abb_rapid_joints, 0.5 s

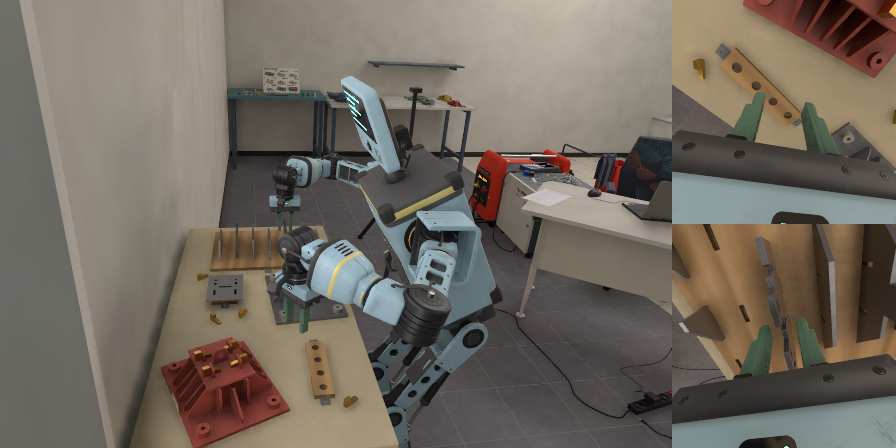R joints 105 70 -73 121 -91 97 -39, 419 -343 943, -1 -1 -100, 100 -1 -1, 30. L joints 119 69 -78 114 96 -102 81, 441 355 1005, 0 0 -100, 57 -82 0, 44. Torso joints 403. Base. Camera 539 1297 1677, -17 -90 -40, -98 17 5
T_ROB_R: MoveAbsJ [105.2,70.5,-73.2,121.2,-90.5,97.4,-39.4], vmax, fine, tool0;
T_ROB_R: g_MoveTo 29.6;
T_ROB_L: MoveAbsJ [118.7,68.6,-78.0,114.5,96.0,-102.2,81.2], vmax, fine, tool0;
T_ROB_L: g_MoveTo 44.2;
Set_torso [403.3];
Set_base [0.0,0.0,0.0];

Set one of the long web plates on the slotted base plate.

T_ROB_R: MoveAbsJ [102.7,70.8,-77.4,121.1,-94.5,92.1,-39.8], vmax, fine, tool0;
T_ROB_L: MoveAbsJ [118.5,68.6,-78.1,114.5,96.0,-102.1,81.1], vmax, fine, tool0;
Set_base [-0.1,0.0,0.0];
